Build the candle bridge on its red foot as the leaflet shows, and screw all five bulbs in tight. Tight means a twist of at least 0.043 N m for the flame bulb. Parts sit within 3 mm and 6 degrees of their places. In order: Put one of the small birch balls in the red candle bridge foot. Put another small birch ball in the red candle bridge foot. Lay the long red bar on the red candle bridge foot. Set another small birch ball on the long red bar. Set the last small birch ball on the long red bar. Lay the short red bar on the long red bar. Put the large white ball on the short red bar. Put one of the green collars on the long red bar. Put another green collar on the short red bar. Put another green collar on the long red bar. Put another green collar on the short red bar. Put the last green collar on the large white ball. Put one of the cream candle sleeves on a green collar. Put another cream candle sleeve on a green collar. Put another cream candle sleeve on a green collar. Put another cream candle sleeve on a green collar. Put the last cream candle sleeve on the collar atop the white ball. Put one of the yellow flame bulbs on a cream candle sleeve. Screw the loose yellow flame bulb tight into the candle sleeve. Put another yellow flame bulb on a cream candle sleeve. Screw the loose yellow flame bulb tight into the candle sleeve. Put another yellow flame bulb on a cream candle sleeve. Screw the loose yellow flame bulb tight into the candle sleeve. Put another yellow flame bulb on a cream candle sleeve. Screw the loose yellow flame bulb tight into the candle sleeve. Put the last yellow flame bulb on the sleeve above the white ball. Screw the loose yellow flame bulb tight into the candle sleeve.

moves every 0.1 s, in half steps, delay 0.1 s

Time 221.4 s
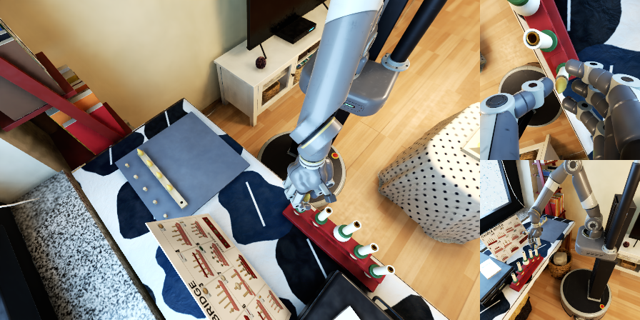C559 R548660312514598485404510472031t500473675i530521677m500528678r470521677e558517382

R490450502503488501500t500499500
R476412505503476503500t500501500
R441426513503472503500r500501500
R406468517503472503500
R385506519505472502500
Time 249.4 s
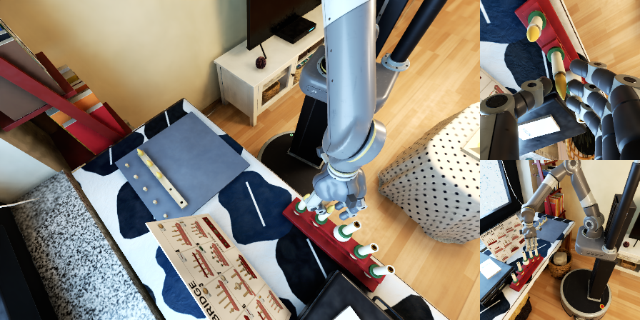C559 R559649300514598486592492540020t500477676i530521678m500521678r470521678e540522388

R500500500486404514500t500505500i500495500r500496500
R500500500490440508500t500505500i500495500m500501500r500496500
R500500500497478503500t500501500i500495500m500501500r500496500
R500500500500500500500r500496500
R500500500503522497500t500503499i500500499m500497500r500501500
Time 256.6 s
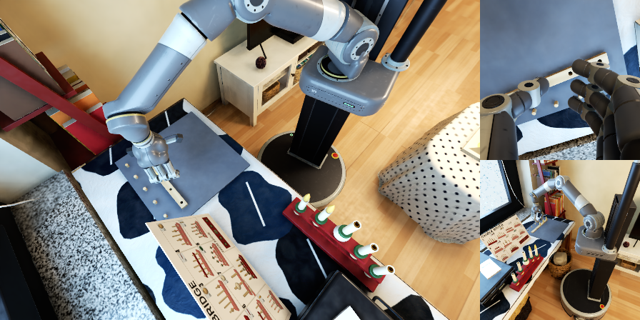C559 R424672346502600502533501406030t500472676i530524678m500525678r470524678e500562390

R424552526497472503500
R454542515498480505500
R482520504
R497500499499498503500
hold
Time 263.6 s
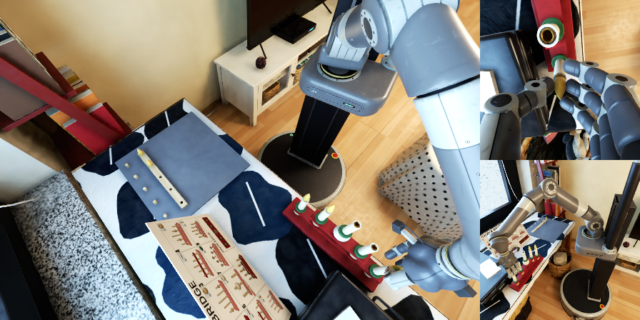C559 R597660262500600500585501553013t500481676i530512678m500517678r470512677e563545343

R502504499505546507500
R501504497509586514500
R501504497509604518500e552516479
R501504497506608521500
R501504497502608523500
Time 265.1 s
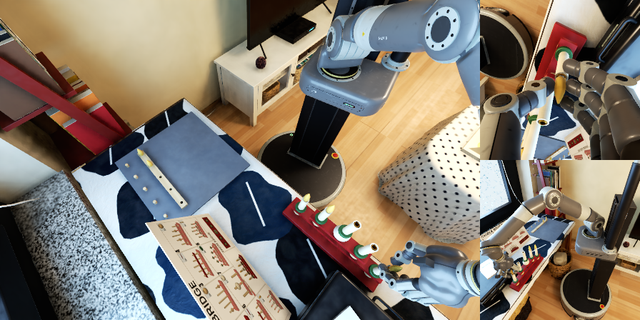C559 R597661262486598515434501425013t500481676i530512678m500518678r470511677e590548338

R500502500485600516500
R500500500485600516500
R499500498484600514500
R499500498484600514500
R498500501485602516500
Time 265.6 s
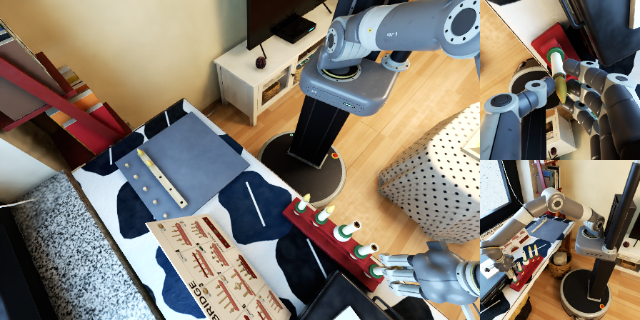C559 R598661262486598514401485504013t500482676i530512678m500518679r470511677e598548340

R497500499485604516500
R497500499485604516500
R498500501485604516500
R498500501485604516500
R498500501485604516500e527506503
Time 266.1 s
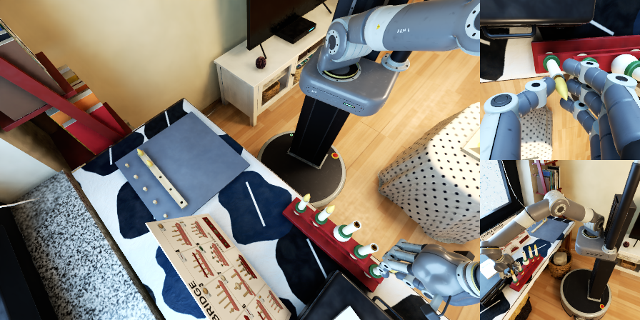C559 R597661262486598515454480587013t500482676i530512678m500518679r470511677e606550341

R498500501484594514500
R498500501491556510500
hold
R500500500500502500500
hold
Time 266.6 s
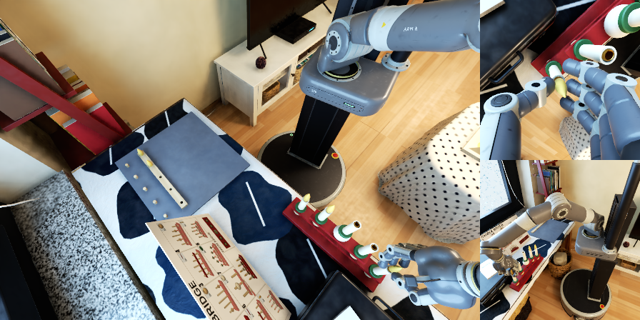C559 R597661262485598514498485599013t500482676i530512678m500518679r470511677e610551341

hold
R498500501502494499500t500503499m500496499
R498500501504482499500t500501500m500499500
R500500500508448493500t500499500i500501500m500501500r500501500
R500500500512414487500t500497500i500503500m500502500r500503500
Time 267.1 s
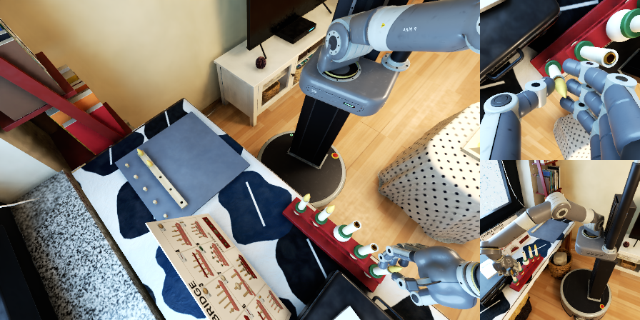C559 R597661262485598514478483596014t500481676i530512678m500519679r470512678e608550341

R499500503515398484500t500496500i500504500m500503500r500504500
R501498502516396486500t500495500i500506500m500504500r500506500
R500498500516396486500t500495499i500507500m500502499r500507500
R500498500515396484500t500498499
R500498500515398484500
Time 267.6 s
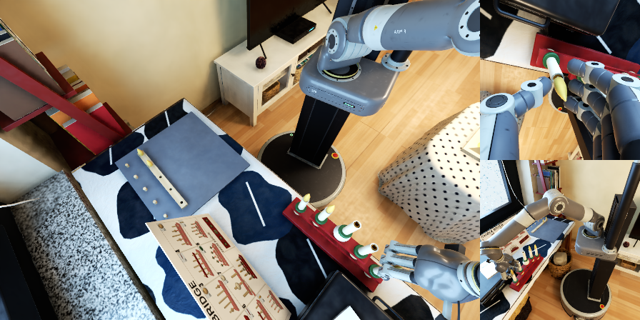C559 R597661262485598514407481530023t500475676i530520678m500522678r470519677e600548340

R501498502515398484500t500501500r500502501
R501500502516396486500
R498500501516396486500
R500500500518398485500
R498500501516400486500
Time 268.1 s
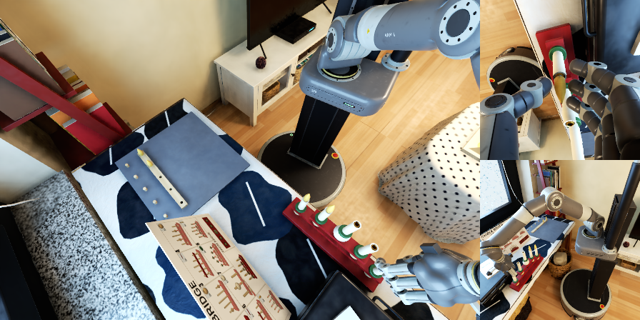C559 R597661262485598514430500429022t500476676i530521678m500522678r470522678e593548339

R498500501515402484500
R500498500515402484500e466504495
R500500500514402486500
R498500501514402486500
R500498500516402486500
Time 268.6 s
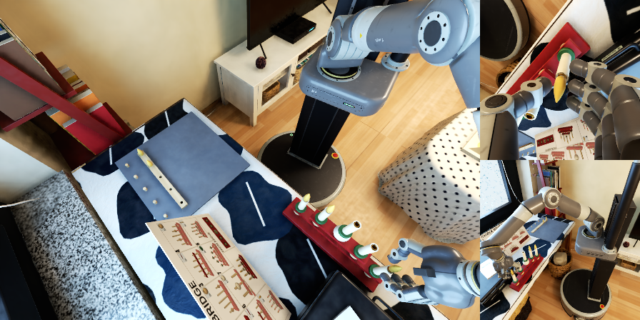C559 R597661262485598514509515402022t500476676i530521678m500522678r470522678e585549338

R498498501516402486500
R498500501516402486500
R498500501516402486500
R500500500516402486500
R500500500514402486500
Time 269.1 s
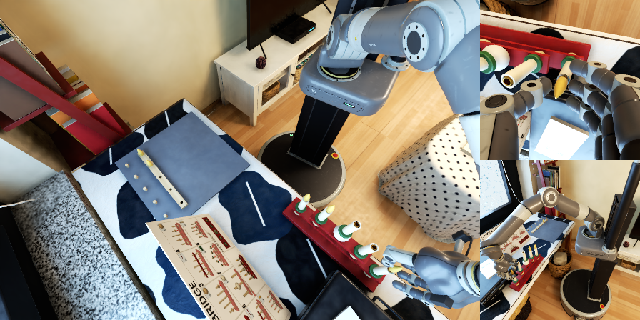C559 R597660262485598515591520462022t500476676i530521678m500522678r470522678e579550337

R500500500513402484500
R500498500516402486500
R499500498516404486500
R499500498514406486500
R500500500514406486500
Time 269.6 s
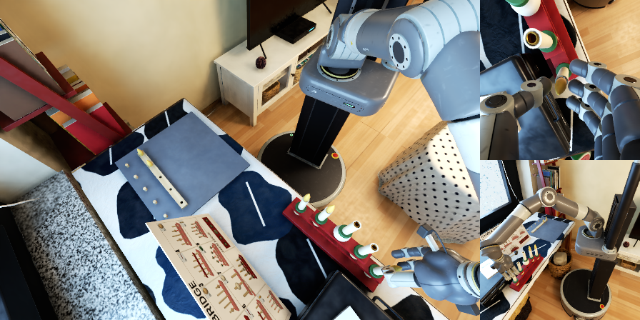C559 R597660262485598514589507545022t500476676i530521678m500522678r470522678e575552336

R501500502514404486500t500501500i500499500m500498500r500498499e468516495
R501500502514404486500t500505500i500496500m500495500r500494499e445532488
R498500501516404486500r500495500e431548487
R499498498512422487500t500505500i500496500m500495500r500496500e445544488
R501500497506456493500t500500501i500496500m500495500r500496500
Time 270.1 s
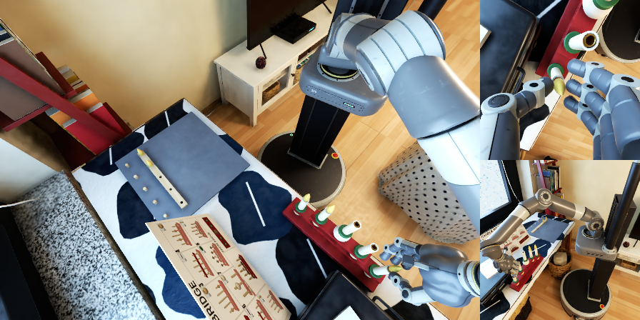C559 R597660262486598514519488598014t500481676i530517678m500518679r470516678e561561334

Rt500499500i500496501m500499500r500496500
R500500500498504501500t500501499i500499500m500498499r500501500
R500500500495532504500t500505499m500497499r500500499e512488504
R501500502491570510500t500507498i500500499m500495498r500499499e543468508
R501500502486592514500e567454509
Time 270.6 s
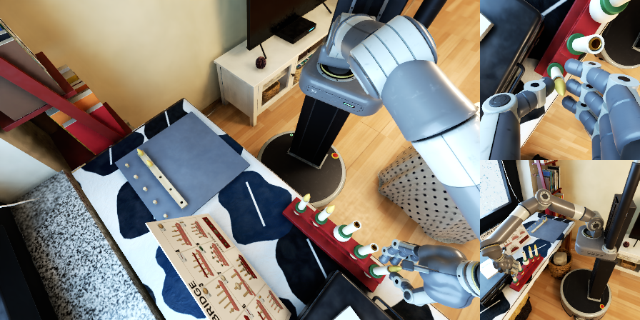C559 R597660262485598515542493591013t500481676i530515678m500518679r470514677e565558334

R500500500484598514500i500499499m500495498e560460512
R500498500484596514500
R500498500486596514500m500495499
R500498500486596514500
R500500500486594514500
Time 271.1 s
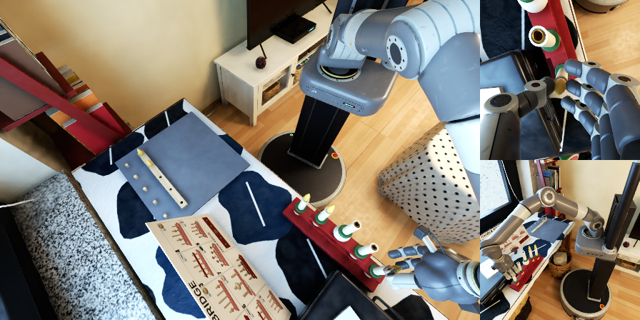C559 R597660262485598515597512520013t500482676i530514677m500518678r470513677e575552336

R500500500486594514500
R500500500484596514500
R500500500485598516500
R498500501485598516500
R498500501486600514500
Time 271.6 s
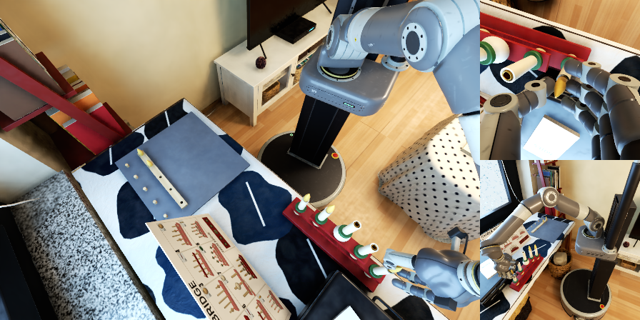C559 R597660262485598514571521433013t500481676i530514677m500518679r470513677e581550337

R498500501486600514500
R500500500485600516500e518496502
R500500500485600516500
R500500500484598514500
R500500500484598514500
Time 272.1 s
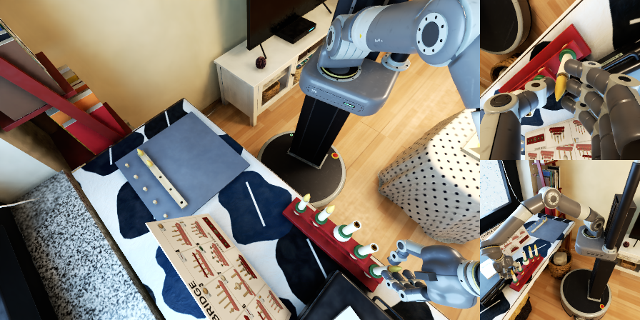C559 R597660262485598514482512402013t500482676i530514677m500518679r470513677e587548338

R500500500484600514500
R499502498484600514500
R497502499487600516500
R497500499487600516500m500494498
R499502498485600516500
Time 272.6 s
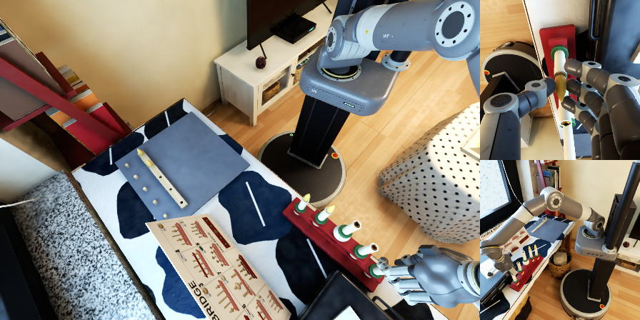C559 R598660262485598515409493460012t500482675i530514677m500518679r470513677e594548339

R498500501485600516500
R498502501484602514500
R497502499483604517500
R498500501485604516500
R498502501485604516500
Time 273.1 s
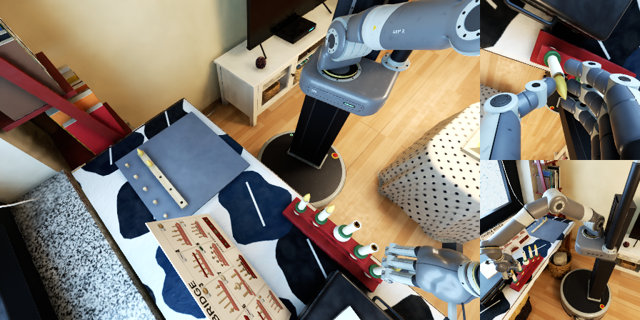C559 R598660262486598514419480555012t500483675i530514677m500518679r470513677e602549340

R498502501485604516500e525506504
R496502501485604516500
R496502501485602516500
R499500503489568510500
hold
